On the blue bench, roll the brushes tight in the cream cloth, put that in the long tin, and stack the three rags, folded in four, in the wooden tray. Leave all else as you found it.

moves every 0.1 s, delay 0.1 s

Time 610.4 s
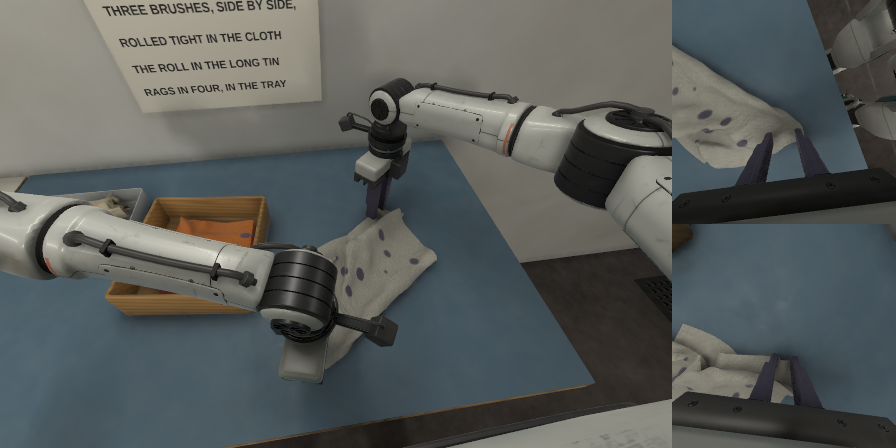C550 R523632369500600500564500577024e571550312 L492630292501599514487514402040e418549290 E490550

hold
hold
hold
R501503500499500500496
hold
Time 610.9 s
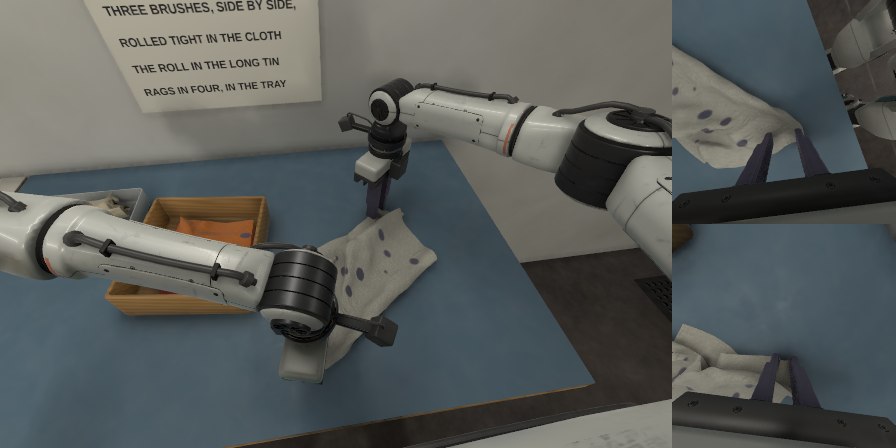C550 R523632369500600501564500577021e572550312 L492630292501599514487514402040e418549290 E490550

hold
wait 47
R501503500500500499496
hold
R501503500500500500496
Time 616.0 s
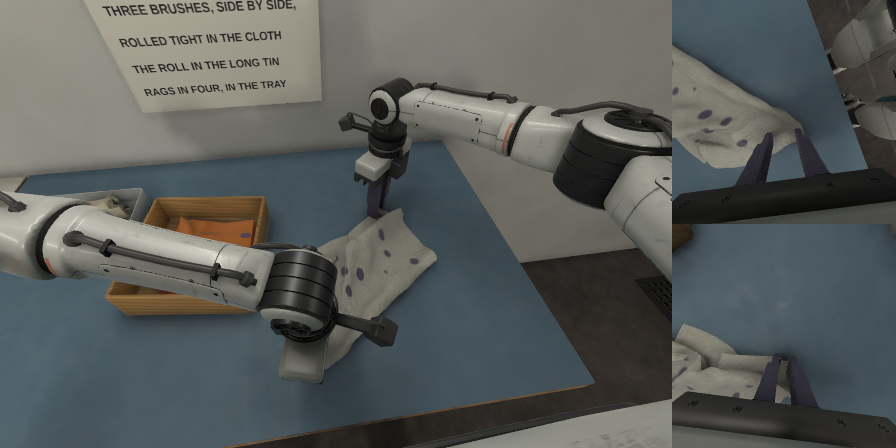C550 R523632369500600500564500577017e571551312 L492630292502599514487514402040e418549290 E490550

hold
hold
R500503499500500500497
hold
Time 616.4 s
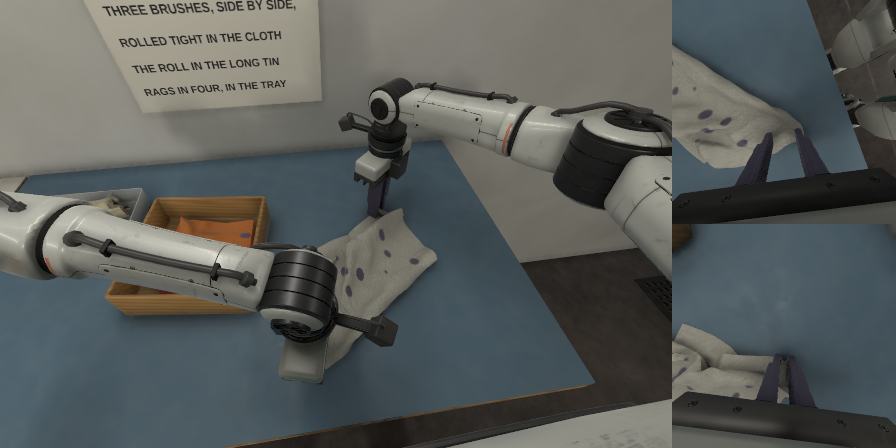C550 R523632369500600500564500577013e571551312 L492630292502599514487514402040e418549290 E490550

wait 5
R500503500500500500497
hold
R500503499500500500497
hold
hold
hold
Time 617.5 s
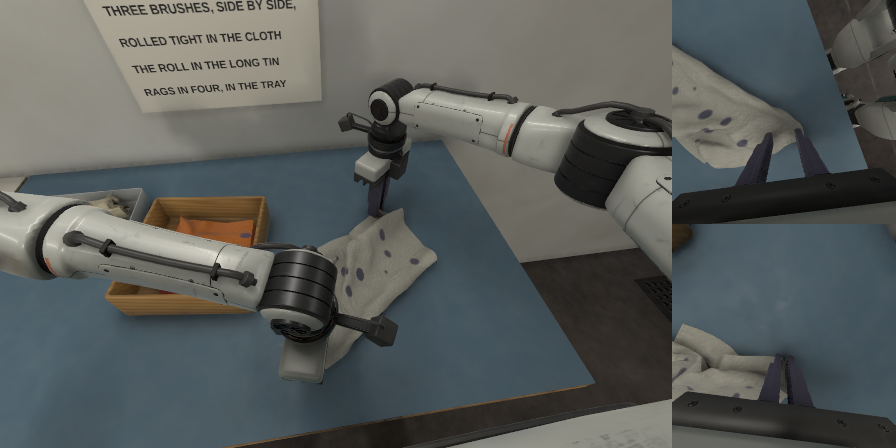C550 R523632369500600501564500577010e572550312 L492630292501599514487514402040e418549290 E490550

R508501499499500505500
R515499499499500510500
R518497499500500511500 L500501501500500500500
R515496499500500511500
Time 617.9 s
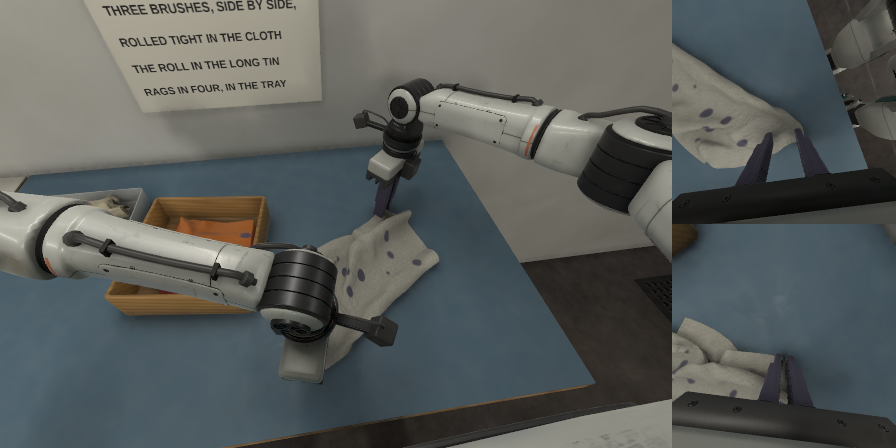C550 R527631368491600500563506577010e578551311 L492630292502599514487514402040e418549290 E490550

R512496499500500510500e526500491
R510497499500500510500e522499492 L500500501
R508497500500500511500e520503491 L500496501
R506497499500499511500 L500490502
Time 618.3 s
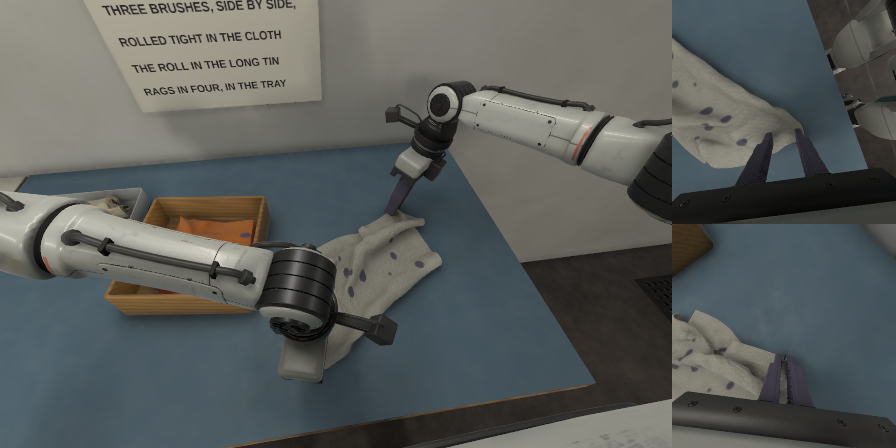C550 R533629368475597501562516577010e590551306 L492630292502599514487514402040e418549290 E490550

R505498499500499510500 L500484502
R504499500499500507500 L500480504500501500500
R502499500499500504500 L500479511499504501500e498484501
R500500500500500501500 L499479520498507502500e499483501
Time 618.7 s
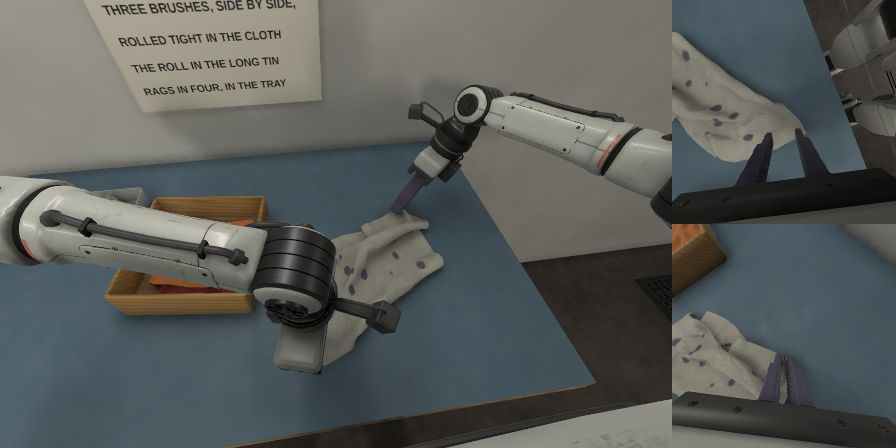C550 R534629367462592500558524578010e596554303 L492622295502599513484513402040e417543290 E490550

L500480529498512503500e503484502
L501481536497516503500e506485503
R500500500 L501484539496518503500
L502489538497518502500
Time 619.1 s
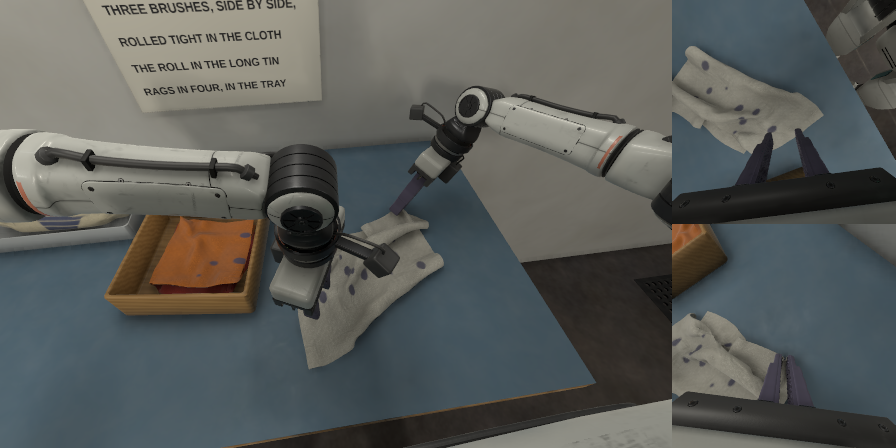C550 R535628367462593500558524578010e596554303 L492613308500600509466508406040e418538291 E490550

L502495535498517501500
L502499532498516501500
L502503530498515501500
L503505529498515500500
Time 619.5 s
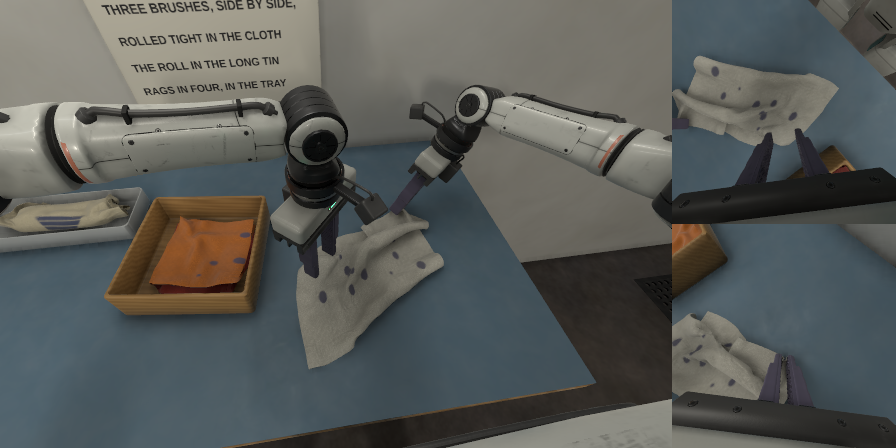C550 R534628367462593500559524578010e596554303 L493612323499600504443503418040e424537292 E490550

L504507529499516500500
L505510529499516500500
L505514528499515500500
L505516526499514500500
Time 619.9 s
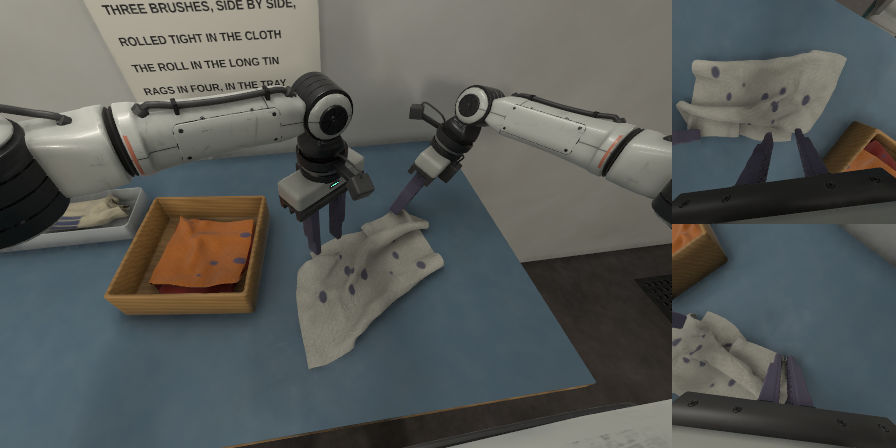C550 R534628367462593500559524578010e596554303 L496616337500600500423500436040e435541294 E490550

L503510516500509500500
hold
hold
hold
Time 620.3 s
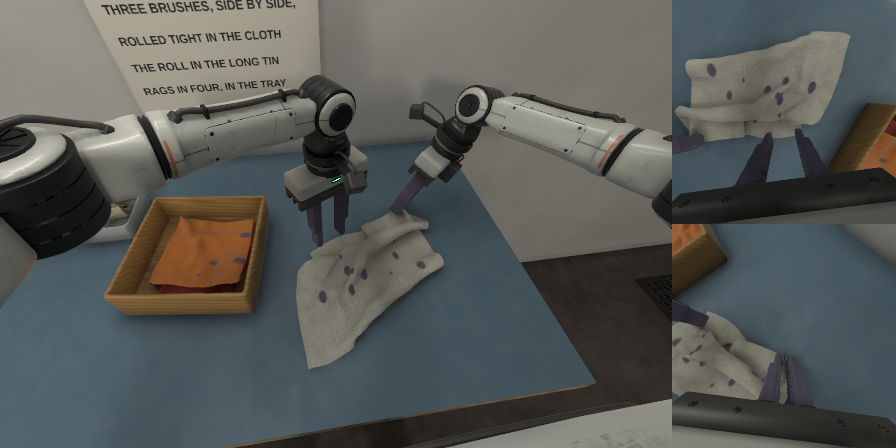C550 R534628367462593500558524578010e596554303 L496619341500600499418499442040e439543294 E490550

L498508505
L496515509500501500500
L497516508
L498515506500501499500
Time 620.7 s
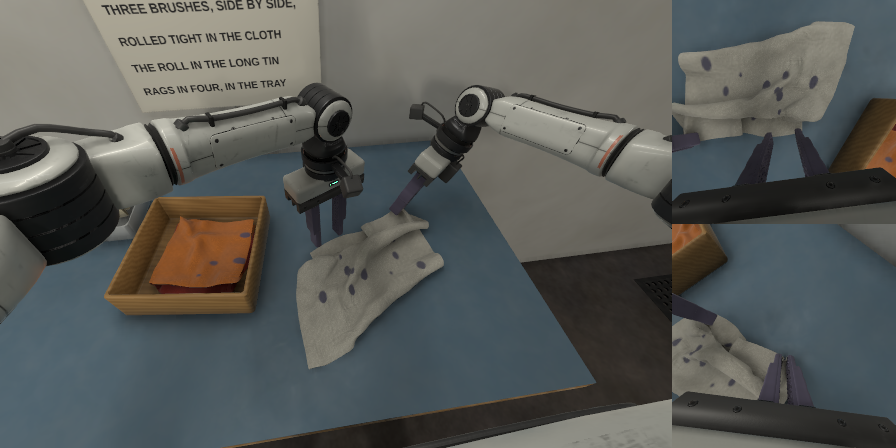C550 R534628367462593500558524578010e596554303 L495623343500600499418499443040e440545294 E490550

L499514503e503504500
L500514500
L501512500501500500500
L500511500
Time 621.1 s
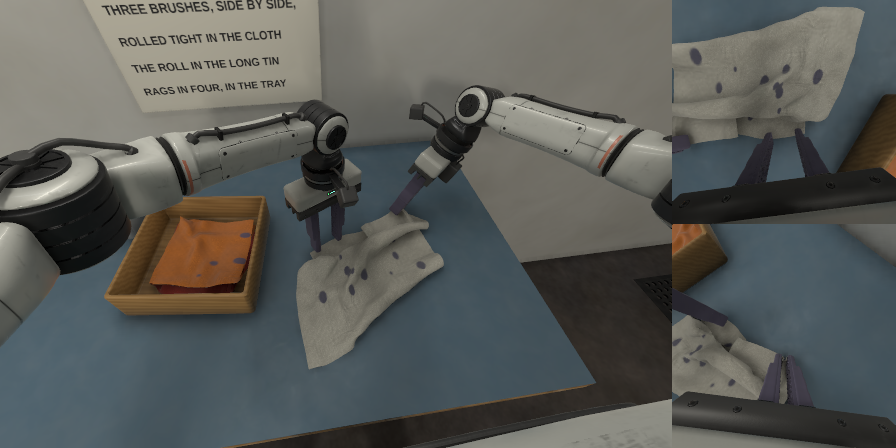C550 R534628367462593500559524578010e596554303 L495629345500600499418500443040e442548293 E490550

L500507500
hold
L500502500
hold
L500502500500500500496
hold
L500502500500500500496
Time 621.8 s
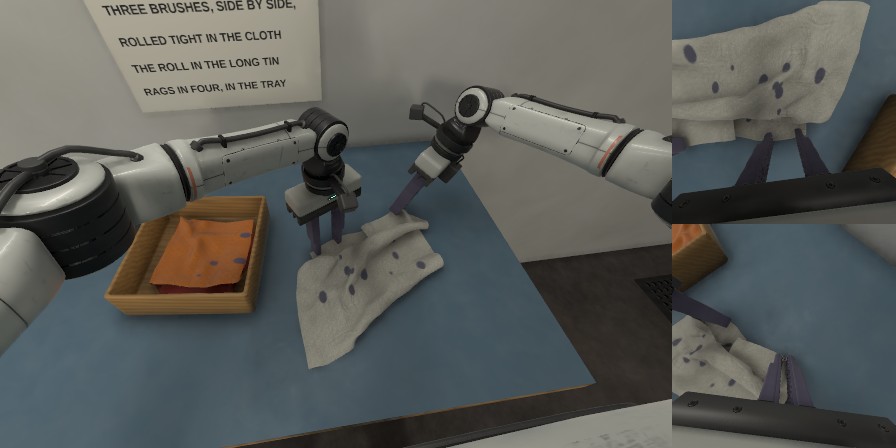C550 R534628367462593500558524578010e596554303 L495631345500600500418500443040e442549293 E490550

hold
L500502500500500500497
hold
hold
L500502500500500500496
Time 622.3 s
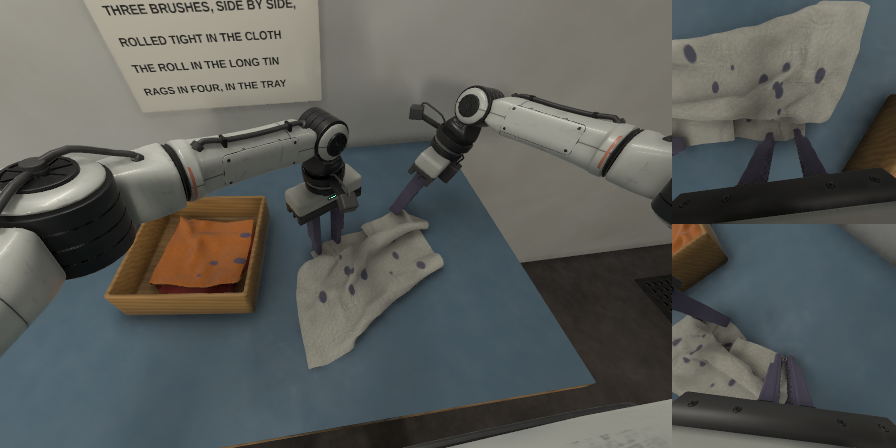C550 R534628367462593500558524578010e596554303 L495631345500600500418500443036e442549293 E490550

L500502500500500500496
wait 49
L500502499500500500496
hold
L500502500500500500496
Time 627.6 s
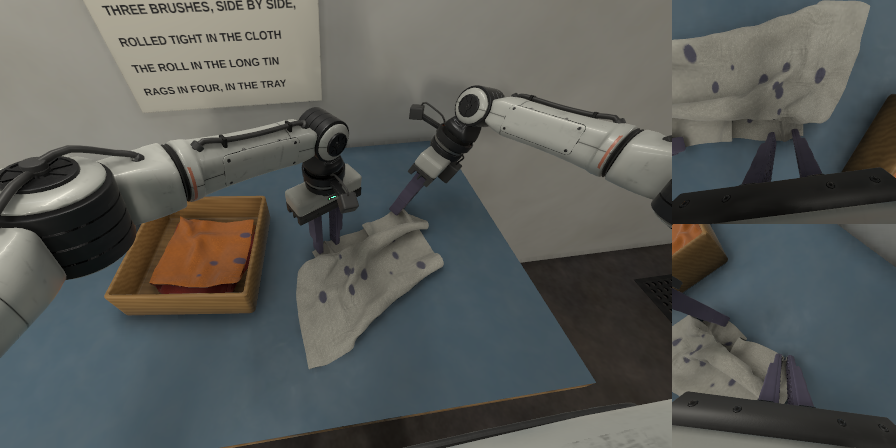C550 R534628367462593500558524578010e596554303 L495631345500600500418500443029e442549293 E490550

hold
L500502499500500500497
hold
hold
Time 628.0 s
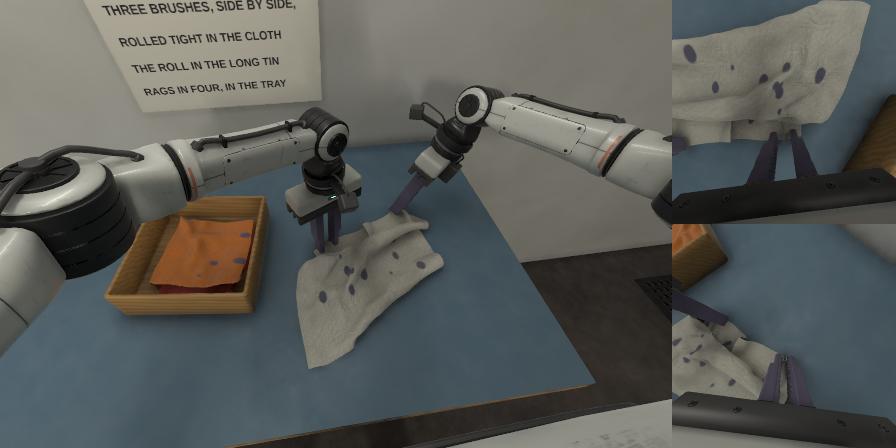C550 R534628367462593500558524578010e596554303 L495631345500600500418500443022e442549293 E490550

L500502500500500500496
hold
L500502500500500500497
hold
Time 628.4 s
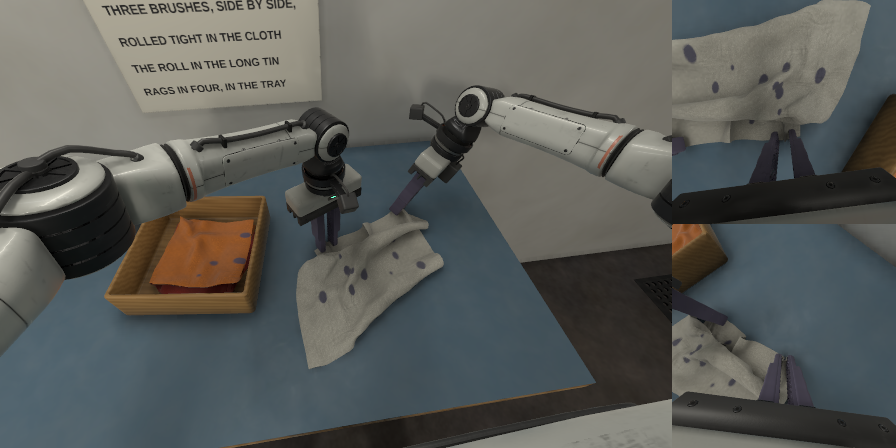C550 R534628367462593500558524578010e596554303 L495631345500600500418500443018e442549293 E490550

L500502500500500500496
hold
L500502499499500500497
hold
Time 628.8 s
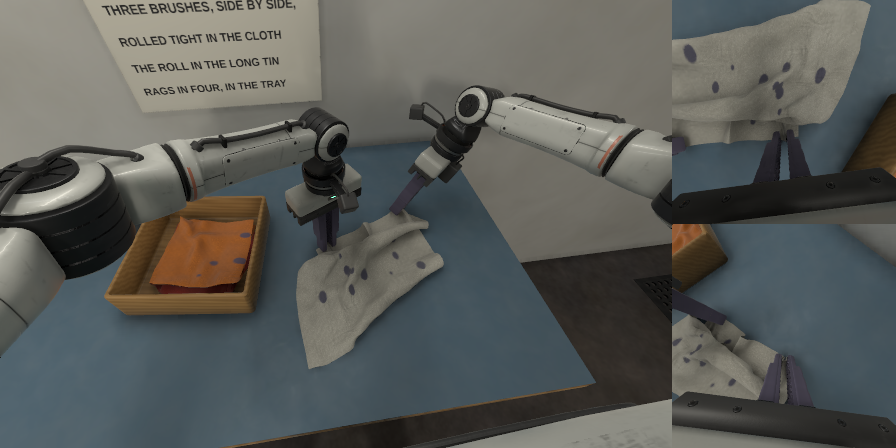C550 R534628367462593500558524578010e596554303 L495631345500600500418500443012e442549293 E490550

L500502500500500500503
hold
hold
hold
hold
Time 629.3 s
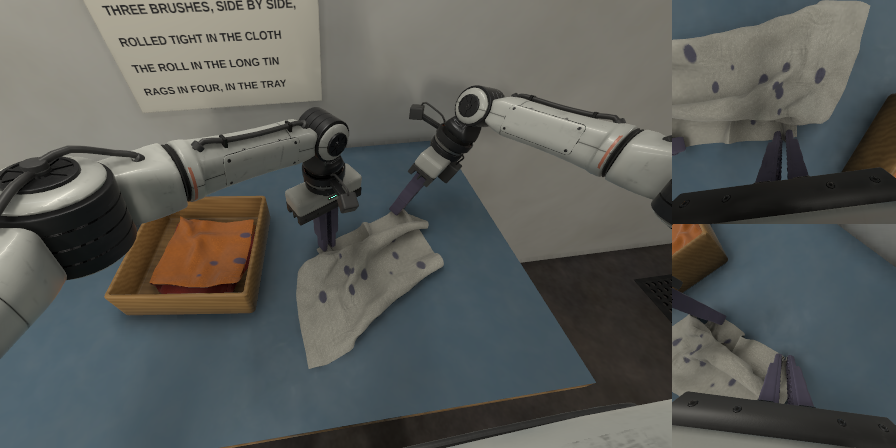C550 R534628367462593500558524578010e596554303 L495631345500600500418500443011e443549293 E490550

hold
hold
L500502499500500500497
hold
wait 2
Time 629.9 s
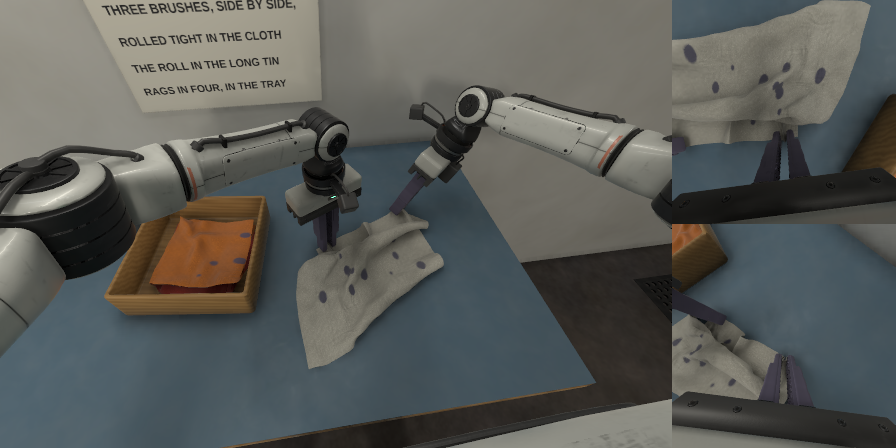C550 R534628367462593500558524578010e596554303 L495631345500600500418500443011e442549293 E490550

L500502500500500500497
hold
hold
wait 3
R500493500500502498500 L499493499502502499500
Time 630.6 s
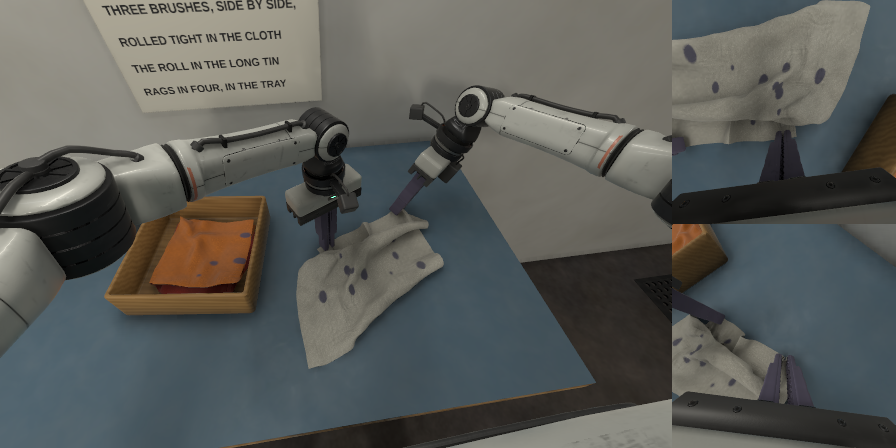C550 R534628367462593500558524578010e596554303 L495631345500600500418500443002e442549293 E490550

R501486499501504496500 L499484499504503499500
R501482498502506496500 L498479499504503499500
R501481498501506496500 L499478498504504499500
R501481497501506496500 L498477499505504499500
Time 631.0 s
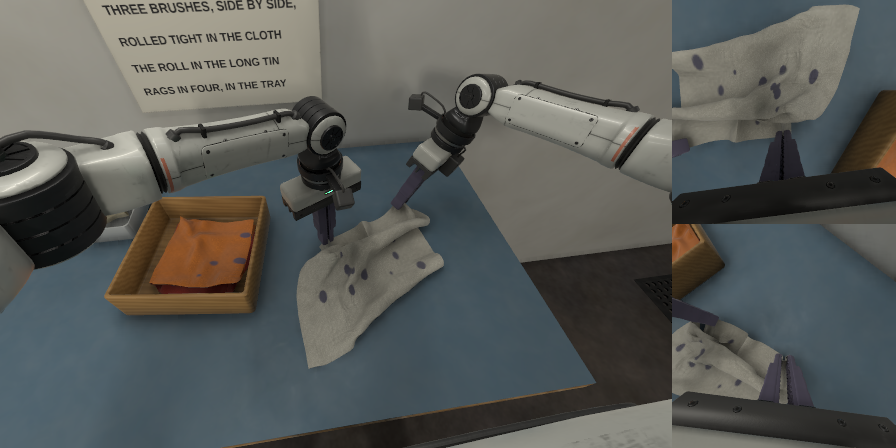C550 R535622367467594504565519574010e598551302 L495624344502600506415504447002e437546294 E490550

R501480497501506497500 L498477499505504499500
R501479496501507497500 L498476498504504500500e488483499
R500477496502507497500 L499476498504505500500
R501477495502508497500 L498475498505505500500
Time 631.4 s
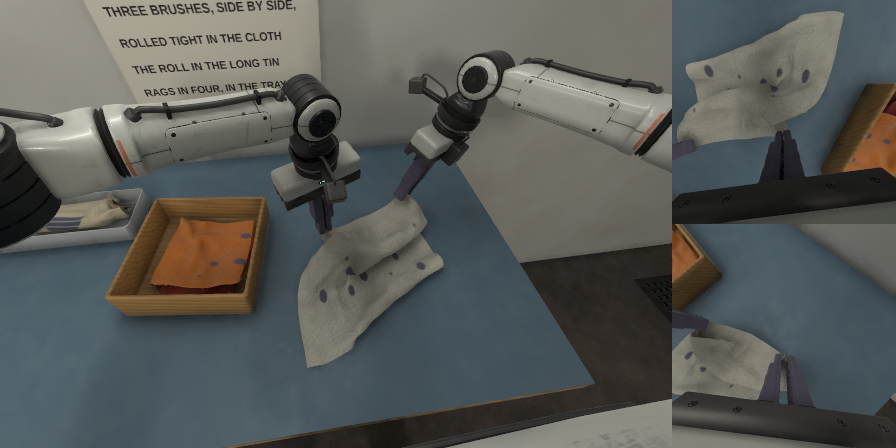C550 R535614365473596509573514567010e601547301 L494615344503599513412509454002e430541293 E490550

R501477493502508497500 L498475497505505501500
R501475491502508498500 L497473497505505501500
R502474490502509498500 L497473497505505501500
R501472489503510498500 L497472497505505502500
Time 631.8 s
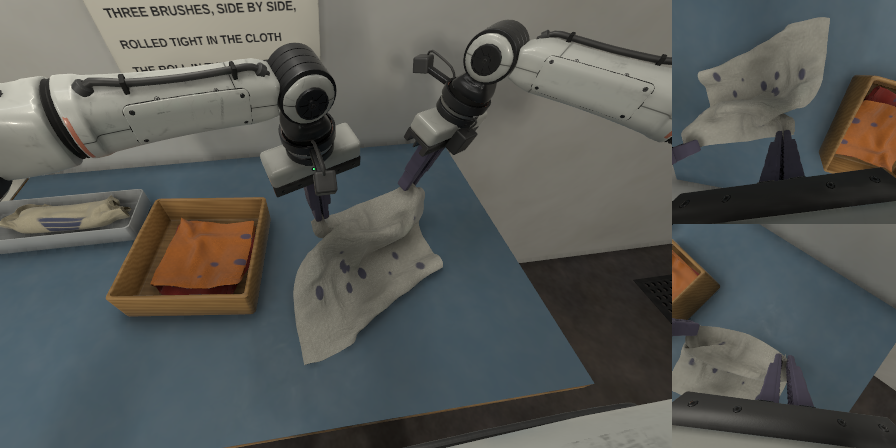C550 R536603362478596516582509557010e604542300 L493603342504598521408512461002e425534292 E490550

R501472487503510499500 L497471497505506502500e493480496
R502472486503510499500e507486494 L498471496505506502500
R502470487503510499500 L498470496506505502500
R502469487503509500500 L497469496506505502500
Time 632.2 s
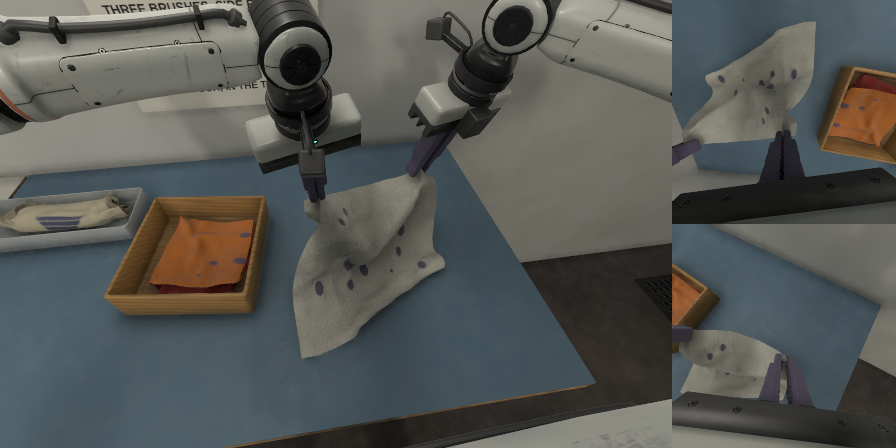C550 R536589356484596524590504544010e608535297 L492589341503596529405512471002e421525291 E490550

R501469488503508501500 L497469496505505502500
R501469489503508501500 L498468497505505503500
R501468489504508502500 L497467497505505503500
R501467489504507502500 L497466496505504503500
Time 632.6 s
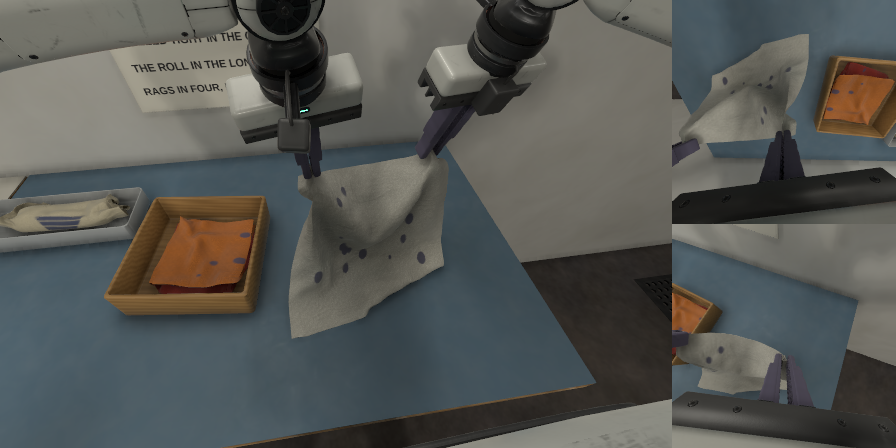C550 R537575351486594532595503532010e610530295 L490574339502593537403511479002e419518288 E490550

R500465489504507502500 L498465496505504503500e498478492
R499464489504507502500 L498464496506504502500
R499463489504506502500e500482496 L498463497506504502500
R499463489505505502500 L498463497505504503500
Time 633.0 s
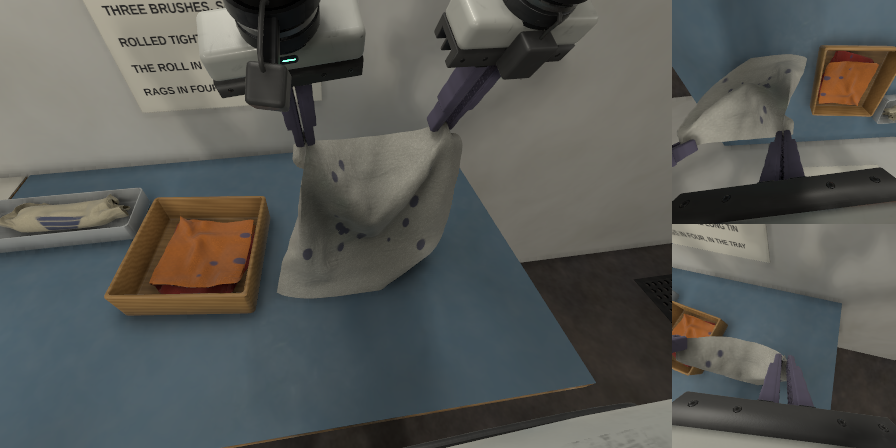C550 R537559346487591540598505522010e611525293 L489558338501589545401509486002e417509285 E490550

R499464490505505502500 L498465497505504503500
R500478494502503502500 L499478498503502502500
hold
R500501501500500500500
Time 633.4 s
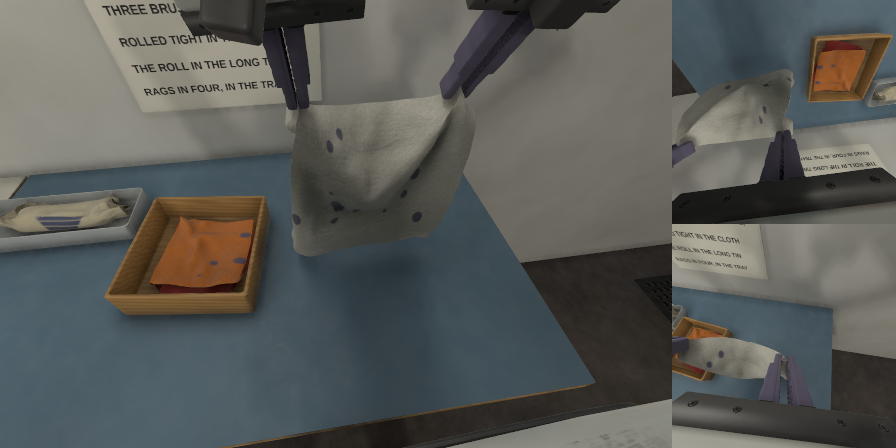C550 R537547343487588545598506516010e611518292 L489546336501586550401506490002e417502282 E490550

hold
hold
hold
L500500500
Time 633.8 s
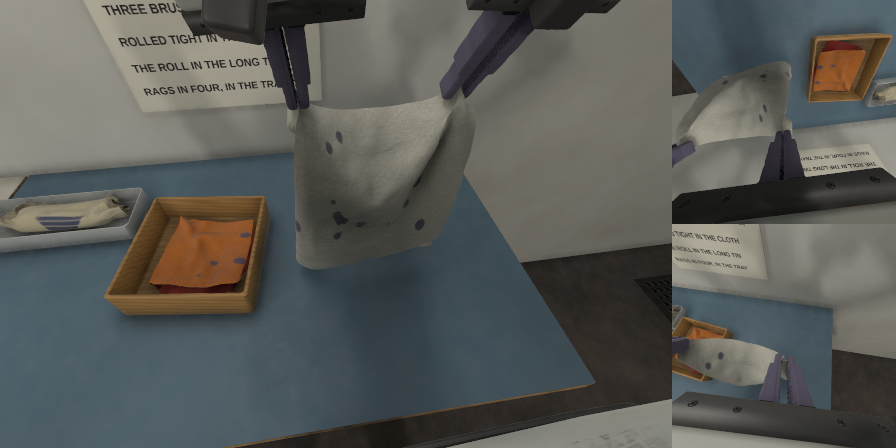C550 R537547342487588545598506516010e611519292 L489547337500586550401506490002e418502282 E490550

hold
hold
hold
hold
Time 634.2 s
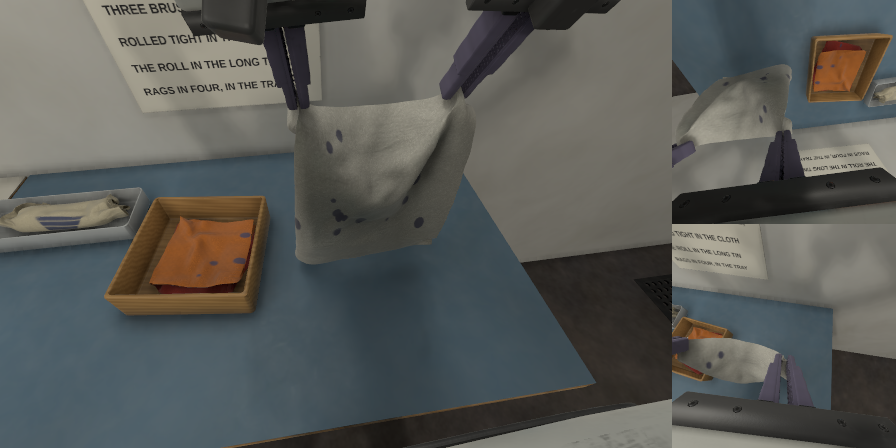C550 R536547342487588545598506516010e611519292 L489547336500587550401506490002e418502282 E490550

hold
hold
hold
hold
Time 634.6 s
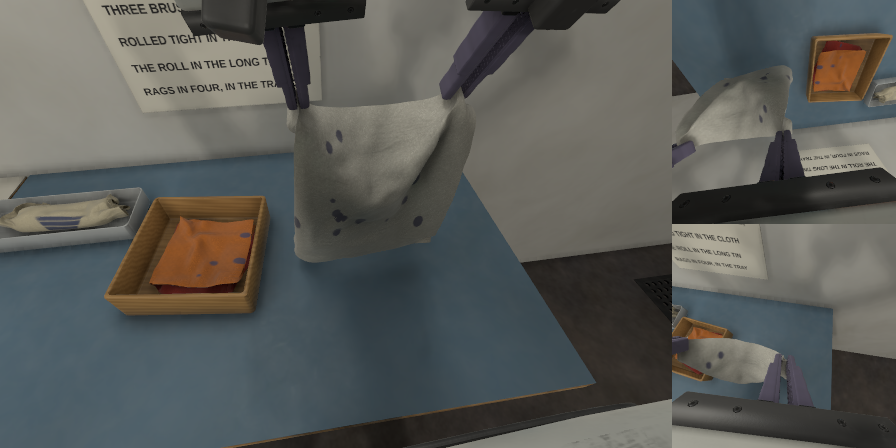C550 R536547342487588545598506516010e611519292 L489547336500587550401506490002e418502282 E490550

hold
hold
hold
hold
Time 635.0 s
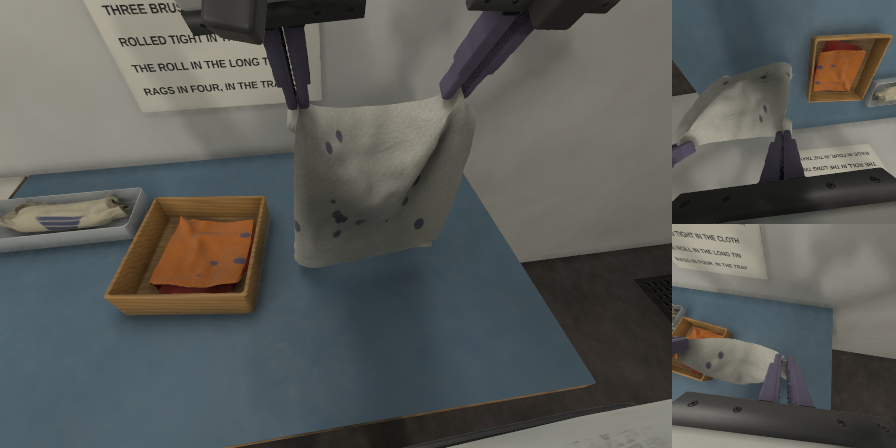C550 R536547342487588545598506516010e611519292 L489547336500587550401506490002e418502282 E490550

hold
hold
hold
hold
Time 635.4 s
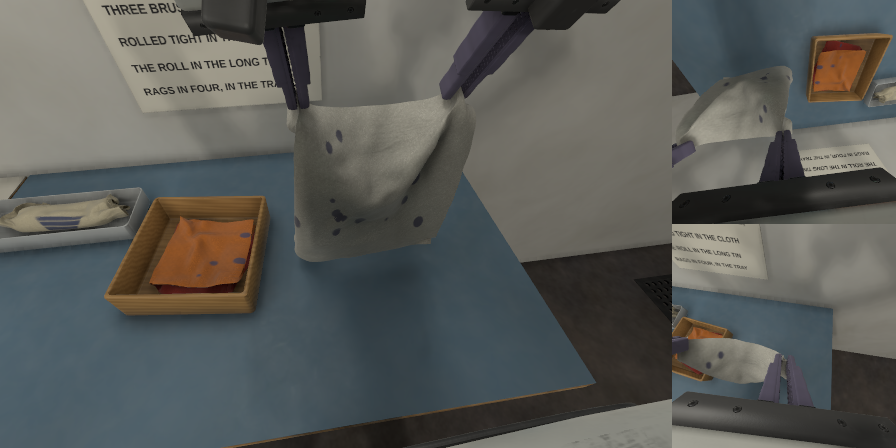C550 R536547342487588545598506516010e611519292 L489547336500587550401506490002e418502282 E490550

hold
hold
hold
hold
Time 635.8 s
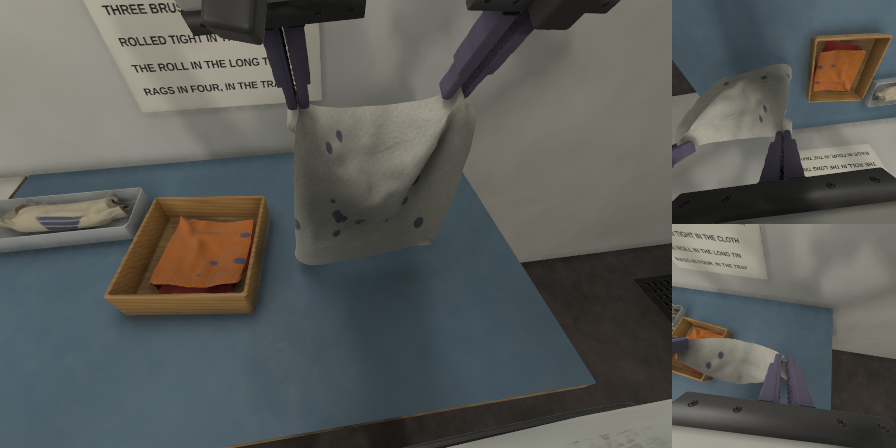C550 R536547342487588545598506516010e611519292 L489547336500587550401506490002e418502282 E490550

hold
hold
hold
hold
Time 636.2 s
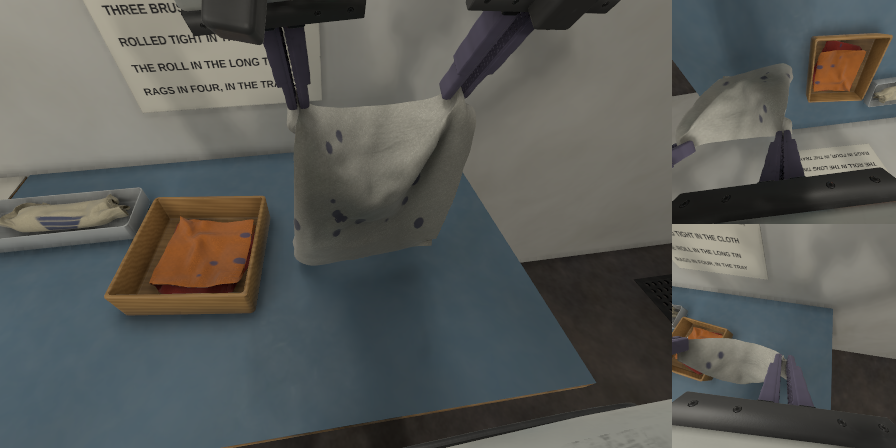C550 R536547342487588545598506516010e611519292 L489547336500587550401506490002e418502282 E490550

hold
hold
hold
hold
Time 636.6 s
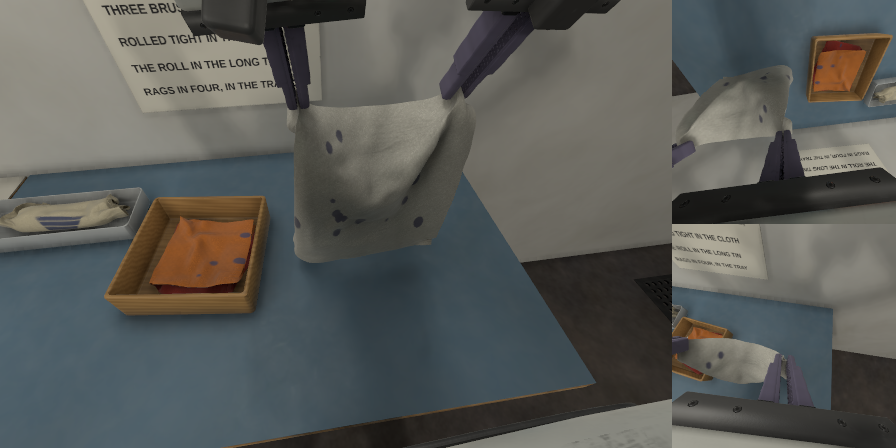C550 R536547342487588545598506516010e611519292 L489547336500587550401506490002e418502282 E490550

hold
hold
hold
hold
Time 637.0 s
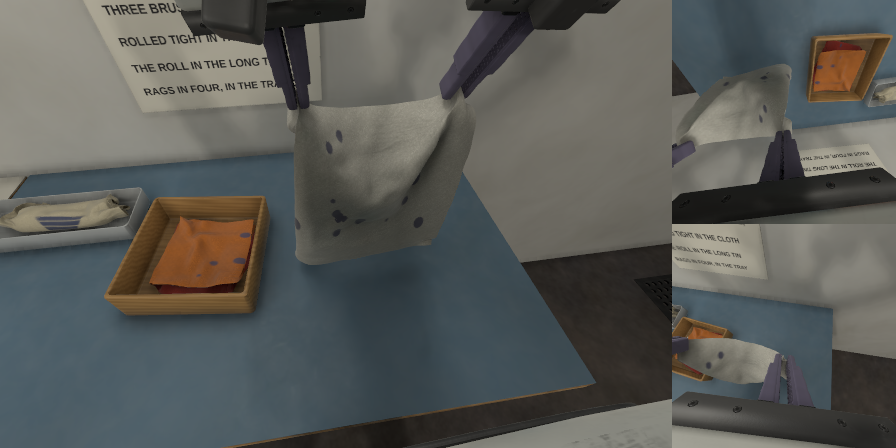C550 R536547342487588545598506516010e611519292 L489547336500587550401506490002e418502282 E490550

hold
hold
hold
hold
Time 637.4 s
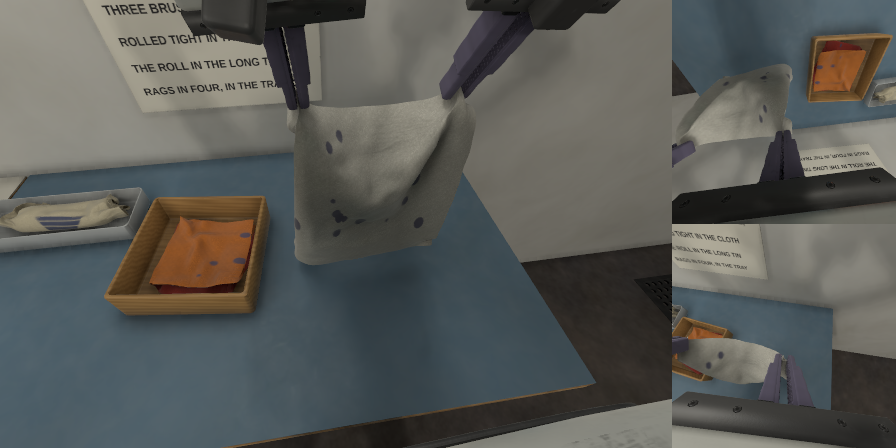C550 R536547342487588545598506516010e611519292 L489547336500587550401506490002e418502282 E490550

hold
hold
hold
R500501502 L499502502499496500500
R499503504499500500500 L498503504497492500500
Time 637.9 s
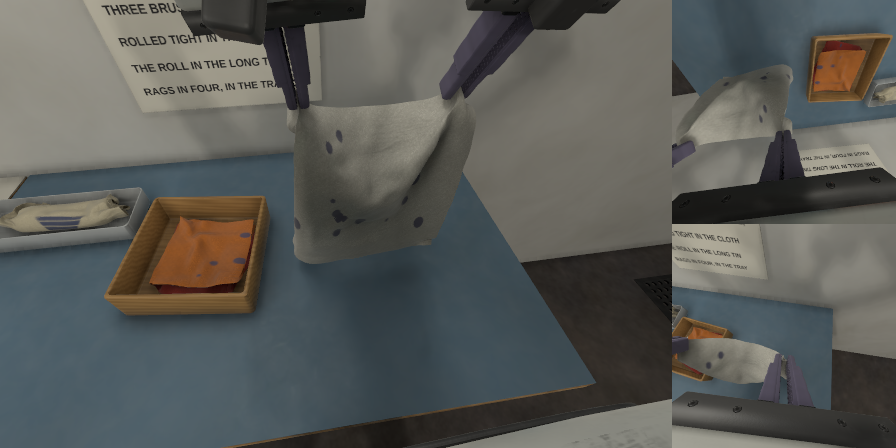C550 R536547343487588545598506516010e611519292 L489547337500587550401506489002e418502282 E490550

R499504505498500500500 L498504504497491500500
R499504504 L498504504497491499500
R499504504499500500500 L497503504497491499500
R500504504499500499500 L498504503497491500500
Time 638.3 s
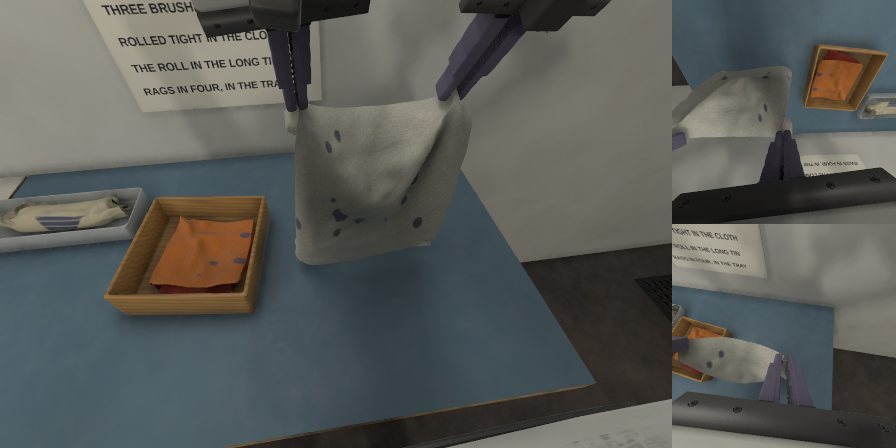C550 R536549345487589543598507516010e610519293 L487548339494589545404506474002e422502284 E490550

R500504504498500499500 L498504504497490501500
R500503504 L498504504498490501500
R499503504499500500500 L498504504498491500500
R499504504499500500500 L498503504498491500500
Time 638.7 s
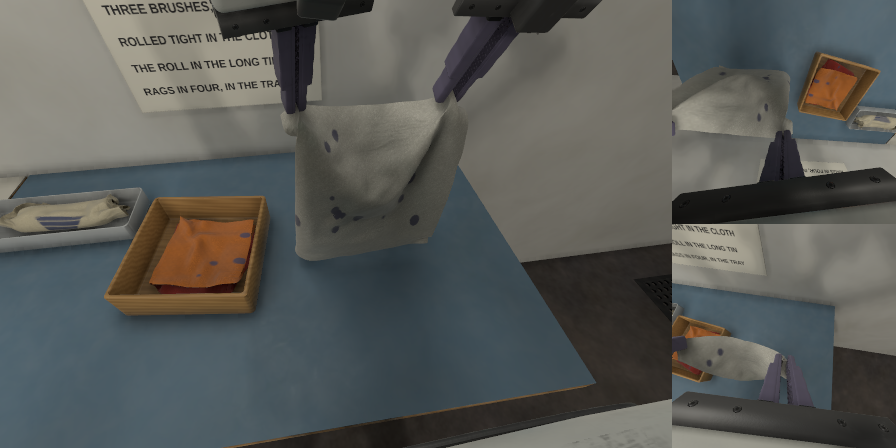C550 R536550347488590541599506516010e608519294 L487550340487591539409504460002e428503285 E490550

R499504504498500500500 L497503504498491501500e511497501
R499504504 L498504504498492501500
L499502502499495500500
R500500501 L499501500500498500500
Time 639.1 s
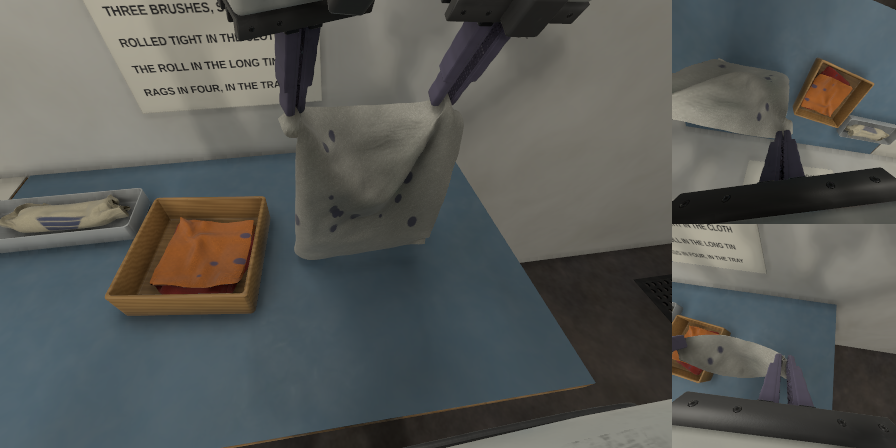C550 R535552348488591540599506516010e608520295 L486552342482592535414502450002e431503285 E490550

hold
hold
hold
hold
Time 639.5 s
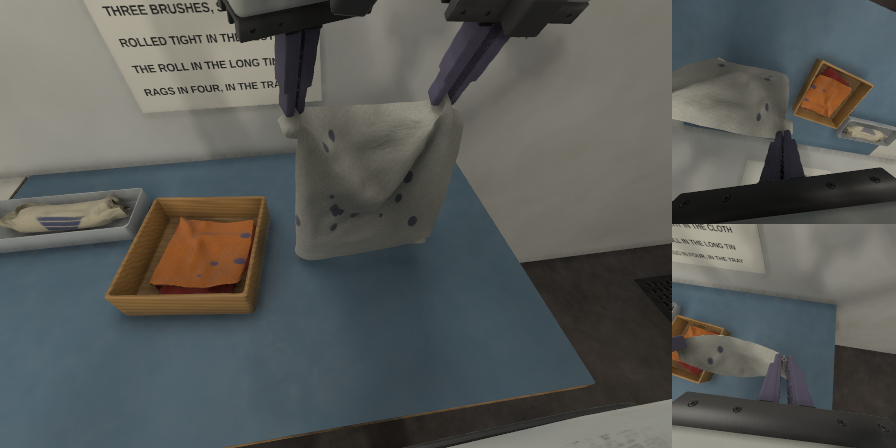C550 R535552348488591540599506516010e608520295 L486552342481592535414502449002e432503285 E490550

hold
hold
hold
hold
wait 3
